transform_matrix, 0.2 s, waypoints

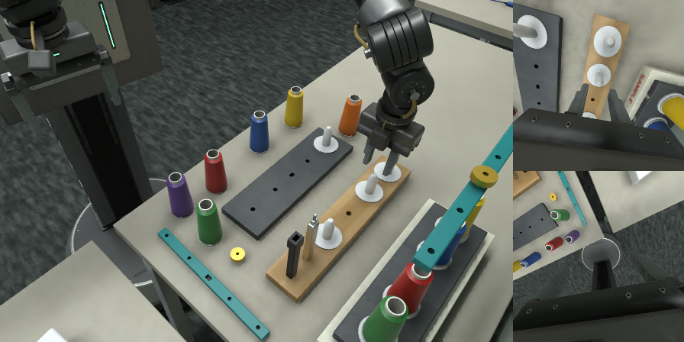R 382 -60 332, 0 0 -100, 0 -100 0, 110. L 610 421 118, 0 0 -100, 97 23 0, 36. Base. Camera 924 -100 715, -55 38 -75, 57 82 0
right matrix: 1.000 0.000 0.000 0.382 0.000 -1.000 0.000 -0.060 0.000 0.000 -1.000 0.332; gripper: 0.110
left matrix: -0.225 0.974 -0.002 0.610 0.974 0.225 -0.003 0.421 -0.003 -0.003 -1.000 0.118; gripper: 0.036
base: 0.000 0.000 0.000

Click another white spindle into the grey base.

left matrix: -0.225 0.974 0.000 0.611 0.974 0.225 0.011 0.422 0.010 0.002 -1.000 0.072
